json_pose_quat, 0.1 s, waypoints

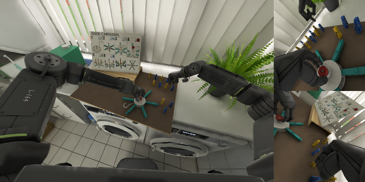R 605 -219 123, 0 0 -100, 71 71 0, 0, tips 18 37 68, 14 40 105, 6 37 62, -9 34 56, -19 33 50. L 513 -5 63, 0 0 -100, -75 66 0, 31, tips 12 -17 104, 20 -61 105, 5 -61 105, -8 -34 55, -18 -33 50. Base. Head 2 49. Camera 133 2 580, 65 3 -76, 4 -100 0
{"right": {"position": [0.605, -0.219, 0.123], "rotation": [0.000, -0.382, -0.924, 0.001], "gripper": 0.000, "thumb": [0.018, 0.037, 0.068], "index": [0.014, 0.040, 0.105], "middle": [0.006, 0.037, 0.062], "ring": [-0.009, 0.034, 0.056], "little": [-0.019, 0.033, 0.050]}, "left": {"position": [0.513, -0.005, 0.063], "rotation": [0.002, 0.412, -0.911, 0.001], "gripper": 0.031, "thumb": [0.012, -0.017, 0.104], "index": [0.020, -0.061, 0.105], "middle": [0.005, -0.061, 0.105], "ring": [-0.008, -0.034, 0.055], "little": [-0.018, -0.033, 0.050]}, "base": [0.000, 0.000, 0.000], "head": [0.039, 0.860]}

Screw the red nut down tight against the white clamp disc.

{"right": {"position": [0.604, -0.219, 0.123], "rotation": [-0.001, -0.381, -0.925, 0.001], "thumb": [0.017, 0.037, 0.067], "index": [0.014, 0.041, 0.105], "middle": [0.005, 0.037, 0.062], "little": [-0.018, 0.033, 0.051]}, "left": {"position": [0.513, -0.005, 0.058], "rotation": [0.002, 0.412, -0.911, 0.002], "gripper": 0.026, "thumb": [0.012, -0.020, 0.104], "index": [0.020, -0.058, 0.105], "middle": [0.005, -0.059, 0.105], "ring": [-0.008, -0.034, 0.056], "little": [-0.018, -0.032, 0.050]}, "base": [0.000, 0.000, 0.001], "head": [0.034, 0.859]}
